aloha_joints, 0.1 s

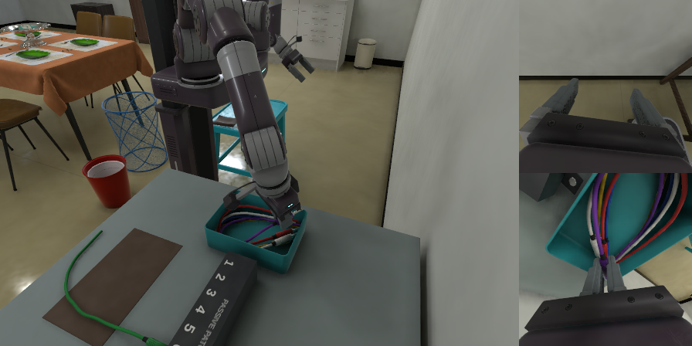R joints 44 33 61 40 19 54 -111, 414 -451 78, 11 27 -96, -81 58 7, 12. L joints 96 42 28 114 84 52 -12, 208 463 100, 79 -4 -61, -14 -98 -11, 94. Torso joints 746. Base. Camera 552 -912 559, -31 74 -59, 92 39 0
[1.670, 0.731, 0.487, 1.985, 1.463, 0.902, -0.214, 1.00, 0.774, 0.583, 1.060, 0.702, 0.337, 0.941, -1.938, 0.13, 0.746, 0.000, 0.000, 0.000]

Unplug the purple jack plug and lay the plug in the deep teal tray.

[1.670, 0.731, 0.487, 1.985, 1.463, 0.902, -0.215, 1.00, 0.762, 0.634, 1.058, 0.670, 0.297, 0.899, -2.023, 0.00, 0.746, 0.000, 0.000, 0.000]
